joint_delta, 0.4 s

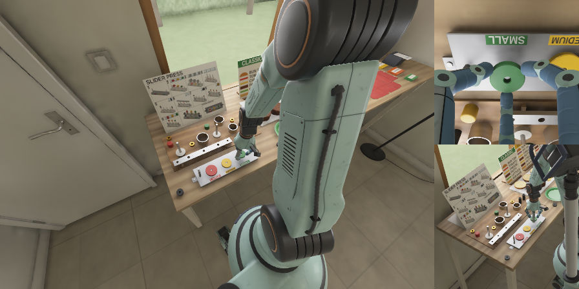R joints 21 16 134 5 24 -84, 305 -124 52, -1 0 -100, 53 85 -1, 41, tips 0 -27 146, 25 14 146, -26 15 146. Torso joints 289. Base. Head -30 55. Camera 34 174 670, 50 -29 -82, -50 -87 0

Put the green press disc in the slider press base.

R500525502507473493485t500506498i492496497m508496497 B500500500
